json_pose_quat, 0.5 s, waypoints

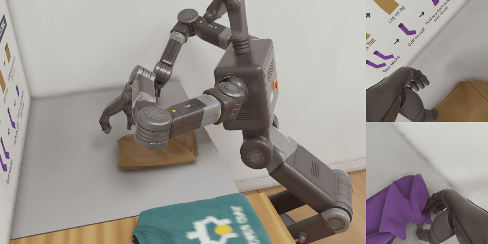R 475 -144 817, 3 -4 -100, 67 -74 5, 47, tips 15 16 125, 21 78 126, 4 78 126, -12 79 122, -28 80 110. L 443 259 932, 0 0 -100, -96 -27 0, 56, tips 15 -11 124, 21 -83 125, 4 -83 125, -13 -83 122, -28 -85 109. Base. Camera -231 1507 1746, 28 -82 -50, -95 -30 -5
{"right": {"position": [0.475, -0.144, 0.817], "rotation": [0.023, 0.932, 0.360, 0.007], "gripper": 0.047, "thumb": [0.015, 0.016, 0.125], "index": [0.021, 0.078, 0.126], "middle": [0.004, 0.078, 0.126], "ring": [-0.012, 0.079, 0.122], "little": [-0.028, 0.080, 0.110]}, "left": {"position": [0.443, 0.259, 0.932], "rotation": [0.002, 0.796, -0.605, 0.001], "gripper": 0.056, "thumb": [0.015, -0.011, 0.124], "index": [0.021, -0.083, 0.125], "middle": [0.004, -0.083, 0.125], "ring": [-0.013, -0.083, 0.122], "little": [-0.028, -0.085, 0.109]}, "base": [0.000, 0.000, 0.000]}

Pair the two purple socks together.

{"right": {"position": [0.475, -0.143, 0.813], "rotation": [0.023, 0.930, 0.368, 0.009], "gripper": 0.052, "thumb": [0.015, 0.013, 0.125], "index": [0.021, 0.080, 0.126], "middle": [0.004, 0.080, 0.126], "ring": [-0.012, 0.081, 0.122], "little": [-0.027, 0.082, 0.110]}, "left": {"position": [0.442, 0.258, 0.932], "index": [0.021, -0.082, 0.125], "middle": [0.004, -0.082, 0.125]}}
